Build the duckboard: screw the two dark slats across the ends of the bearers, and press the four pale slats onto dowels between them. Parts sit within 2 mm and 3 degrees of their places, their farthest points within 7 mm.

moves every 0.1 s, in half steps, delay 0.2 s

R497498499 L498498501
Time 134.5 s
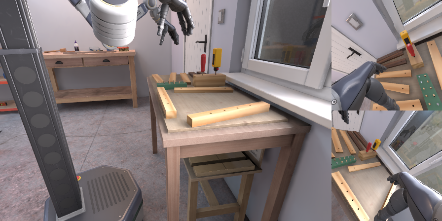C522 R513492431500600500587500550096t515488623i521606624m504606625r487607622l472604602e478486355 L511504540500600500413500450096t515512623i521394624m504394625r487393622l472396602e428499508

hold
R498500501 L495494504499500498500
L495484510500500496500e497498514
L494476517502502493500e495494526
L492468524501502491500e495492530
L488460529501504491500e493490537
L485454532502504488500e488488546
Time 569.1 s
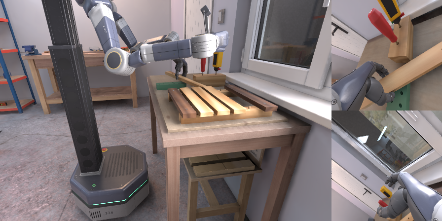C522 R554497456485500599598491515067t515506624i524588625m506588626r490540566l479540559e462517419 L523554526490599499430492429043t515483624i523425625m506425625r490460559l479460553e456518559

L458506525500528485500
L466514522499524487500r500499499l500499499
L477516513499514492500
L490516506
L496510501m500509498r499499499
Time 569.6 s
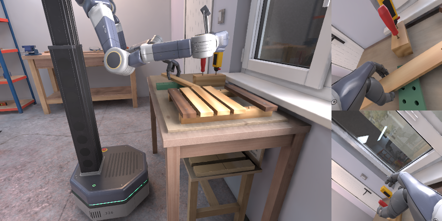C522 R554497456485500599598491515067t515506624i524588625m506588626r490540566l479540559e462517419 L515556532500600500417500445043t515483624i523425625m506425625r490459557l478459552e433527564

L498504501
hold
hold
hold
hold
hold
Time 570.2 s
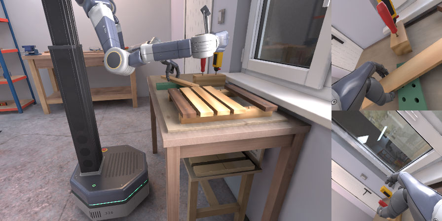C522 R554497456485500599598491515067t515506624i524588625m506588626r490540566l479540559e462517419 L515558532500600500417500445045t515484624i524425625m506425625r490458556l478458551e431528563

Lt501490498i500505499m500505499
Lt501500500i500500501m500501500
Lt500501500i500498500m500498500
Lt500502500i500497500m500497500
Lt500503500i500496500m500496500
Lt500507500i500493500m500493500r500501502l500501502
Lt500506500i500494500r501503503l500501504
Lr500501506l500501503
Lt500501500i500498500m500498500r500500504l501502503
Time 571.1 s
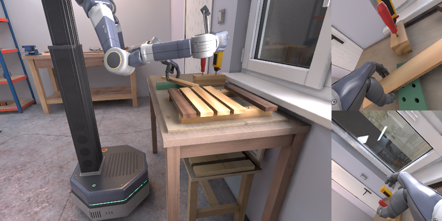C522 R554497456485500599598491515067t515506624i524588625m506588626r490540566l479540559e462517419 L515558532500600500417500445056t515489624i524418626m506418625r490459557l478459552e432528563

Lr500500503l501502503
Lr500500502l501501503
Lr500500502
L501496497r500500502l500500502
L508488488r500500502
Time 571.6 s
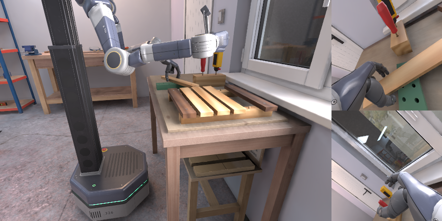C522 R554497456485500599598491515067t515506624i524588625m506588626r490540566l479540559e462517419 L515558532500600500417500445061t515492624i524416626m506415625r490460563l479461557e432528563

L518486474r500500502
L530492456
L538498444
L539498440
L531502449
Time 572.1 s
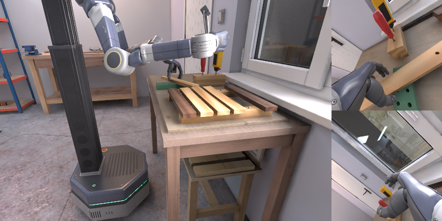C522 R554497456485500599598491515067t515506624i524588625m506588626r490540566l479540559e462517419 L521556524500600500417500445061t515492624i524415626m506415625r490460566l478461559e445523562

L522512468
L511512485
hold
L498500501
hold
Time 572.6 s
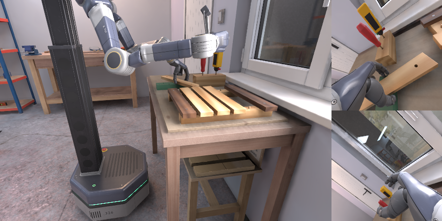C522 R554497455485500599598491515067t515506624i524588625m506588626r490540566l479540559e462517419 L527558513500600500417500445061t515492624i524415626m506415625r490460566l478461559e454520558

hold
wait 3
L496500501500502500500t500495500i500505500m500505500
hold
L496500501t500495500i500505500m500505500
Lt500496500i500505500m500505500
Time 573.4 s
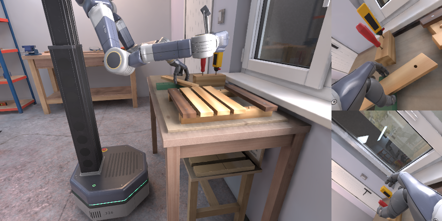C522 R554497455485500599598491515067t515506624i524588625m506588626r490540566l479540559e462517419 L527558514500600500416500446055t515488624i524419626m506418625r490460566l478461559e453520558

Lt500496500i500505500m500505500
Lt500496500i500505500m500505500
Lt500496500i500501500m500505500
Lt500501500i500501500m501500500
Lt500493499i499504499m500503499r500500499
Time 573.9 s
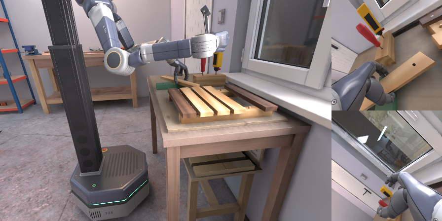C522 R554497455485500599598491515067t515506624i524588625m506588626r490540566l479540559e462517419 L527558514500600500416500446046t515485625i524424626m506424625r490460566l478461559e453520558

Lt501485498i499508499m500506499r500500497l501499498
Lt501480497i499510498m499508498
L497496503m500508498r500500497l501499497
L497484503t501481496i499511498m500510497r500500497e510494505
L499466503497502499500l500500498
L499450503490504495500r500500497l500500498
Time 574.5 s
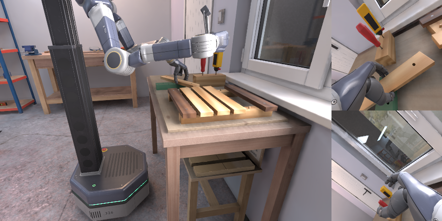C522 R554497455485500599598491515067t515506624i524588625m506588626r490540566l479540559e462517419 L527556514500600500416500446043t515483624i524425625m506425625r490460561l479460556e454520559

L498442505479506491500l500500498
L496440506471508488500r500499497l500499498
L497440508469508486500
L497440508468508485500r500499498l500499498
L498442507468508485500
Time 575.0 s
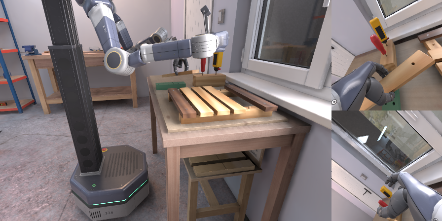C522 R554497456485500599598491515067t515506624i524588625m506588626r490540566l479540559e462517419 L527542514508598479413497451043t515483624i524425625m506425625r490459558l479460553e448522563

L501442508466508485500
L501442508466510485500r499499499l500499499
L501444508466510485500
R496496506 L504444509466508485500e478506511
R495490519 L506444509468508485500
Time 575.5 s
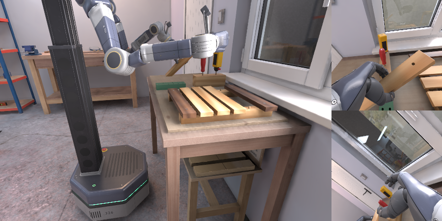C522 R554497456485500599598491515067t515506624i524588625m506588626r490540566l479540559e462517419 L528524515518582446408495461043t515483624i524425625m506425625r490458556l478458551e438526565

R492482540 L506446509468510485500
R486482568 L506446510466510485500
R482486591 L507446512466508485500
R480490602 L509448512466508485500
R479492605e485514527 L513448510466510485500
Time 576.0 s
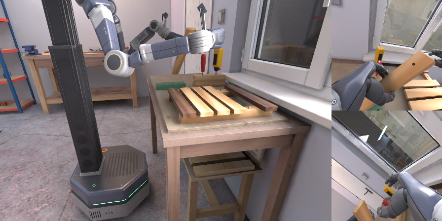C522 R552494470485500599598491515067t515506624i524588625m506588626r490540566l479540559e460520424 L531510516522560423405497470043t514483624i524425625m506425625r490458556l478458551e434527567

R480494602e488512524 L514450509466510485500
R479496601e492510524 L517450510466508485500
R481498598 L520450512466508485500
R482498591 L521452511468508485500t503481497r500499499
R485500570 L527456513466508485500
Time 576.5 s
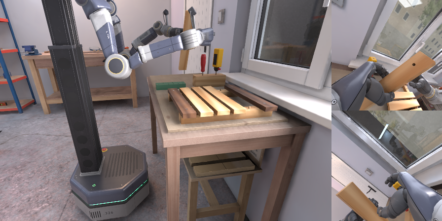C522 R548493498485500599598491515067t515506624i524588625m506588626r490540566l479540559e457523431 L536494518521529407402502479043t514483624i524425625m506425625r490458556l478458551e435526568

R490498547 L529458512466510485500
R494498524 L526466511473508487500
L520476507481504490500
L509486505490502495500
hold
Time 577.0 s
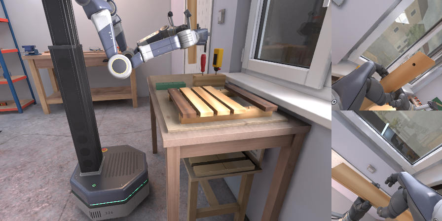C522 R546493510485500599598491515067t515506624i524588625m506588626r490540566l479540559e458524434 L544484521516501401402509485043t515483624i524425625m506425625r490457556l478458551e440524570

hold
hold
hold
hold
hold
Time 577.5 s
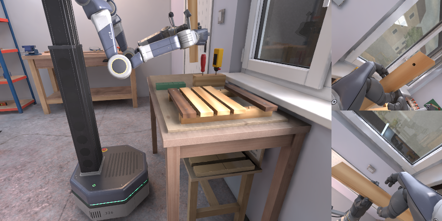C522 R546493510485500599598491515067t515506624i524588625m506588626r490540566l479540559e457524434 L544483521515500401402509485043t515483624i524425625m506425625r490457556l478458551e441524570

L497498499
hold
R497498497 L497498497
hold
R497500499 L497498497
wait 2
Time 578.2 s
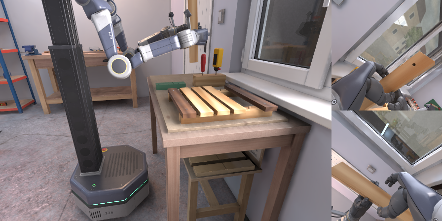C522 R546493509485500599598491515067t515506624i524588625m506588626r490540566l479540559e457524434 L544483521515500401402509485043t515483624i524425625m506425625r490457556l478458551e441524570

R495500515499500503500t500506500i500495500m500496499
R494500528497498503500t500507500m500495499
R494500533i500495500m500495500
R493500531t500505500i500495500m500495500
R495498519t500504500i500495500m500495500
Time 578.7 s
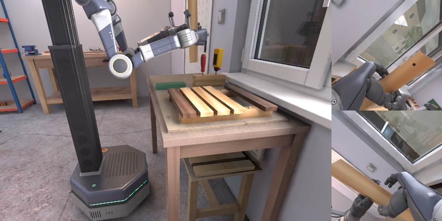C522 R545493514484501599598493516057t515512624i524584625m506583625r490540566l479540559e459524435 L544483521515500401402509485043t515483624i524425625m506425625r490457556l478458551e441524570

Rt500504500i500495500m501495500
Rt500504500i500495500m501495500
Rt500499500i500495500m500495500
Ri500495500m500495500
Ri500495500m499500500
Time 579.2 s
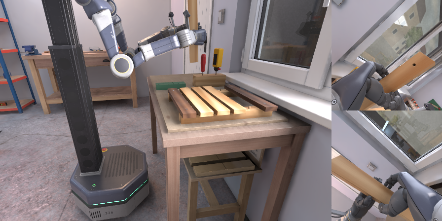C522 R545493517484501599598493516046t515514624i524576625m506575625r490540566l479540559e459524436 L544483521515500401402509485043t515483624i524425625m506425625r490457556l478458551e441524570

Rt501508500i499498500m500499500
Rt501516498i499496499m500496498r500500497l500500498
Rt501522497i499493499m500492498
Rt501519497r500500497l501500497
Rt501520497i499490498m500490498r500500497
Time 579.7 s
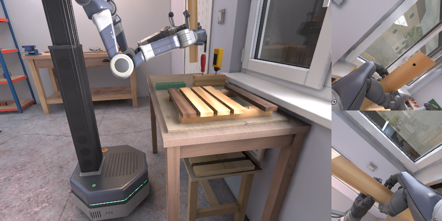C522 R545493517484501599598493516043t515516624i524575625m506575625r490540564l479540558e459524436 L544483521515500401402509485043t515483624i524425625m506426625r490457556l478458551e441524570

Rl501500498
Rr500500497l500500498 Lt502485498i500507499m499507499
Rl500500498 Lt501495500i500502500m500502500
Rr500500497l500500498 Lt500501500i500499500m500499500
Lt500502500i500498500m500498500
Rt502520496r500501498l500501498 Lt500503500i500497500m500497500
Lt500504500i500496500m500496500
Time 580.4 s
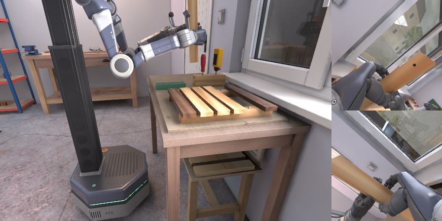C522 R545493517484501599598493516043t514516624i524574625m507574625r491540558l479540553e459524436 L544483521515500401402509485047t515485625i524424625m506424625r490457556l478458551e441524570

R496498500 Lt500510500i500489500m500489500r500501504l501502503
Rr499501499l500501499 Lt500508500r500501503l500501503
Lr500502507l501502505
Lr500501504l500501503
R499498496498500501500r500502499 L497500503m500499500
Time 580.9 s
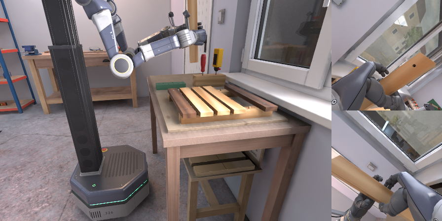C522 R545493517484501599598493516043t514516624i523574625m507574625r490541557l478541552e459524436 L544483521515500401402509485067t515495625i524413625m506413625r490459560l478460554e441524570

R502498478494500500500 L494500522r500500502l500500502
R505496457486500497500e509492475 L490500540502500499500r500500502
R511496435474502495500e518484463 L486500553514504499500r500500502
R517500422468502495500e523478459 L481502557527508498500r500500502l501500502
R519506417466500496500e525474456 L477512556533510498500r500500502
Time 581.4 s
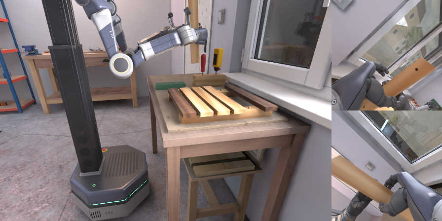C522 R546494508485513598598494516043t514516624i523574625m507574625r490543556l478542551e460522431 L542484529514505401401510486068t515495625i524412625m506412625r490459564l478460558e440523572

R520510419464500495500 L472522550535510497500
R523514422464500495500 L470526544537510496500
R524520424465500494500 L467528541535510497500e495488532
R525526426465502494500 L466530539535510497500
R527530431464502495500 L466532539535510495500
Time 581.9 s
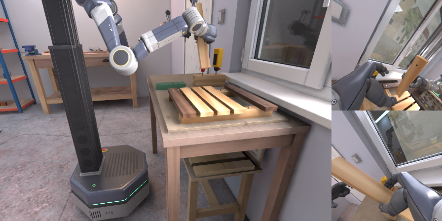C522 R553500483487548587598495517043t514516624i523574625m507574625r490543556l478542551e466515419 L534492544506540408401516501068t515495625i524412625m506412625r490459566l479461559e441520581

R531536436464500495500 L466532539535510495500
R532540438465500494500 L469532540535508497500
R531544443465502494500e516474476 L468530538535510497500
R532548444464502495500e515474479 L465530537535510497500
R533550446464502495500e516476487 L466532539535510497500
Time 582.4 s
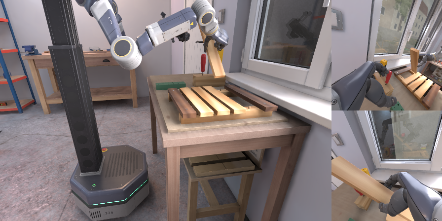C522 R563513464490575565598497517043t514516624i523574625m507574625r490543556l478542551e471507412 L525503556501568427403518515068t515495625i524412625m506412625r490459566l479461559e438519586

R532550451465502494500e516480492 L468534538535510497500
R532552451465502492500e517482493 L467532537535508497500
R534552450463502493500t503520496m499491497 L467532537533508498500
R534552450464502495500 L465534537533510498500
R532552451465500494500 L465534537535510497500
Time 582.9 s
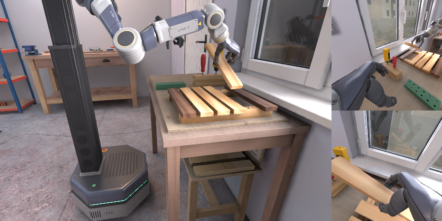C522 R571527450495592539599498517043t515516624i523574625m506574625r490543556l478542551e475502409 L517512566498587450405514527068t515495625i524412625m506412625r490459566l479461559e434519589

R529556454465500494500 L466534535535510497500
R527558459465502494500 L466534535535510497500
R519558473467502494500 L465534537535510497500
R508556488473502496500 L467534537533508498500
R501546497484500498500 L471530531529508497500e473508491
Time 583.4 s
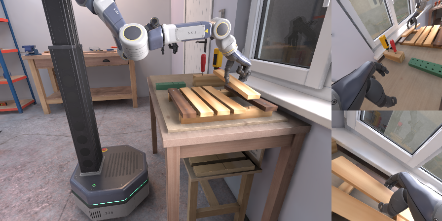C522 R580546437499600505599500516043t516516624i523574625m506574625r490543556l478542551e479500411 L507523579499599485409505541068t515495625i524412625m506412625r490459566l479461559e427521587

R498532501495500498500 L475524523523506498500
R496516501 L486512514514504499500
L495502504
L498498501500500500500
Rt500520496i500491498m500491498
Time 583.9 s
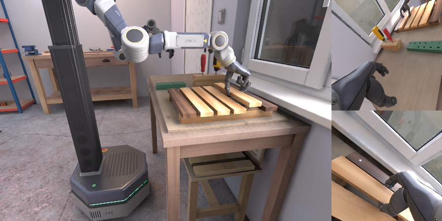C522 R580552436500600500599500516043t516516624i523574625m506574625r490543556l478542551e479502413 L504528584500600500410500545068t515495625i524412625m506412625r490459566l479461559e422522585

hold
hold
hold
hold
R498496501 L498500501
hold
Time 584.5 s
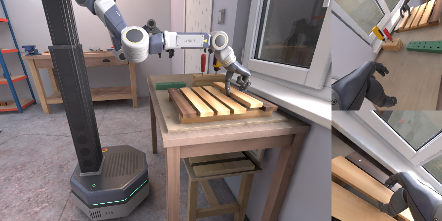C522 R580552436500600500599500516043t515516624i524574625m506574625r490543556l478542551e479502413 L504528584500600500410500544068t515495625i524412625m506412625r490459566l479461559e422522585

L498500501
hold
hold
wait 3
R500498500
R500500500
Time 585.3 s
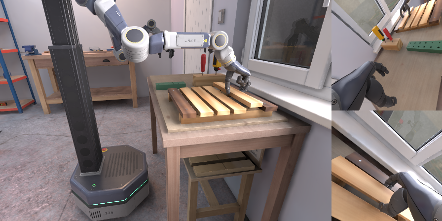C522 R580552436500600500599500516043t515516624i524574625m506574625r490543556l478542551e479502413 L504528584500600500410500544068t515495625i524412625m506412625r490459566l479461559e422522585

R501502502e504494499
R498506501
R497508499
R498510501
R498508501
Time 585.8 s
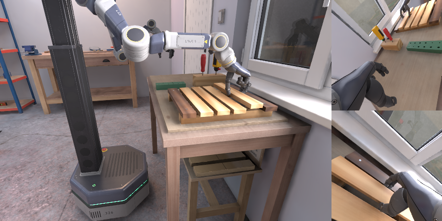C522 R581554436500600500599500516043t515516624i524574625m506574625r490543556l478542551e479501413 L504528584500600500410500544068t515495625i524412625m506412625r490459566l479461559e422523585

R497508499
hold
R498502501500502500500
R498502501
hold
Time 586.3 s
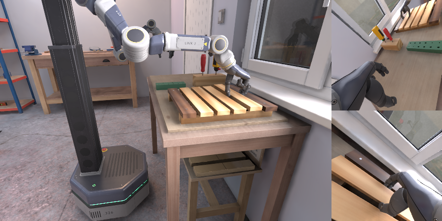C522 R581555437500600500599500515043t515517624i524574625m506574625r490543556l478542551e479502414 L504528584500600500410500544068t515495625i524412625m506412625r490459566l479461559e422522585

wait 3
R497500499t501510499i500496500m500495499
R497496499t500501500i500499500m500499500
R498486501t500498500i500501500m500501500
R498474501t500498500i500502500m500502500
R497468499
R496472500t500501500m500502500r500499502l500499501
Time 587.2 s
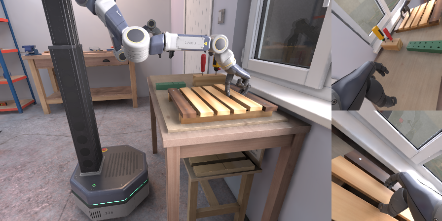C522 R581552437500600500599500515046t515514624i524576625m506576625r490543556l478542551e479501413 L504528584500600500410500544068t515495625i524412625m506412625r490459566l479461559e422523585

R496484501r500498504
R498494501i499501500r500497505l501498505
Rr500499506l501499504
hold
Rr500500504l500500502
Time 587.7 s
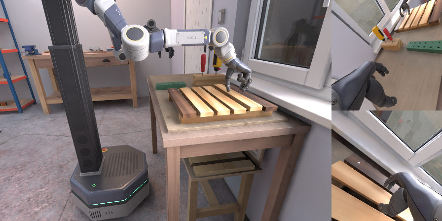C522 R581549436500600500599500515047t515515624i524577625m506578626r490540560l479540554e479501412 L504528584500600500410500544068t515495625i524412625m506412625r490459566l479461559e422523585

Rr500500502
R501496491500504500500t500509500i500492500m500491500r500500502l500499503
R503492475500514500500t500512500i500488500m500488500
R505492457500526500500t500512500i500488500m500487500
R506496444499532498500t500509500i500495500m500494500
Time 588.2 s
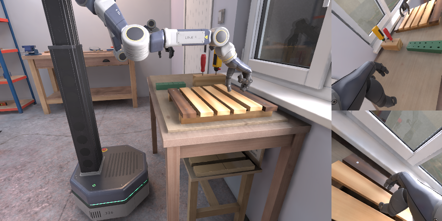C522 R581548433500600500600500508029t515524625i524569626m506568626r490541566l478539559e479500412 L504528584500600500410500544068t515495625i524412625m506412625r490459566l479461559e422522585

R507500437499534498500t500504500i500495500m500496500e503490490
R509502434500534500500t500499500i500499500
R509502434500534500500t501507498i500494499m500494498r500500499
R508506439500534500500t500502500i500499500m500499500r500499500
R504512451500524500500t501508498i500496499m500497498r500500499
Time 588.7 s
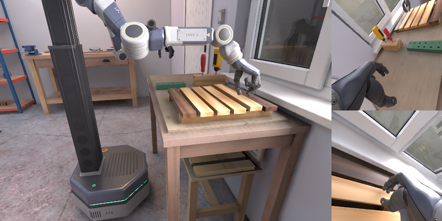C522 R584548417500600500598500478017t515530624i524563625m506562625r490541566l478539559e480498410 L504528584500600500410500544068t515495625i524412625m506412625r490459566l479461559e422523585

R502520473500510500500t500498501i500501501m500502501r500500501
R500524489i500501500
R497524499497500499500
R496526500m500501500
R494534500
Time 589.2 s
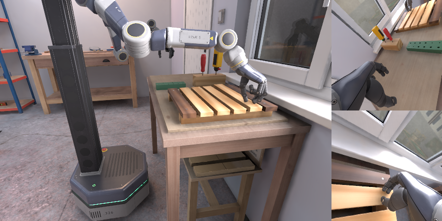C522 R585553410501600500595499467014t515533624i524562625m506562626r490540566l478539559e481498412 L504528584500600500410500544068t515495625i524412625m506412625r490459566l479461559e422522585

R496536500
Rt500497501
R495522498t500497501
R495502498
R494482507t500496501
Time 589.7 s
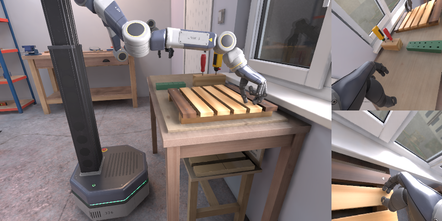C522 R585553410501600500595499467014t515533624i524562625m506562625r490540566l478539559e482498412 L503528585500600500410500544068t515495625i524412625m506412625r490459566l479461559e422522585

R492464523t500495501
R487462548t500499500e497500497
R481480578t500501500e501506508
R480494596
R482502602
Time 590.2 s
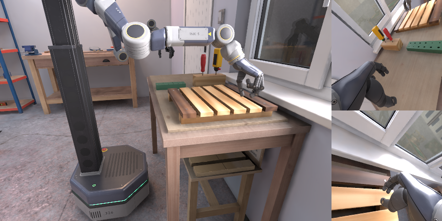C522 R582548423501600500595499467017t515530625i524562625m506562625r490540566l478539559e480499412 L504528584500600500410500544068t515495625i524412625m506412625r490459566l479461559e422523585

R484502601
R481500600
R479498601e517502532
R479500601e520498535
R482502595e520498539
